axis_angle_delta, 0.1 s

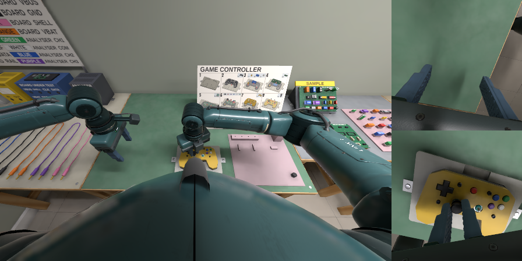R 371 5 57, 0 0 -100, 46 -89 0, 16. L 349 256 128, 0 0 -100, -100 2 0, 74. Base. Head 0 52. Camera 105 -1 535, 62 0 -78, -1 -100 0

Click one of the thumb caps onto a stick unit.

right position: 0.0 0.0 -0.2; rotation: -0.65 0.61 -0.46 0.1; gripper: 0.8
left position: 0.0 0.0 0.0
base: 0.0 0.0 0.0
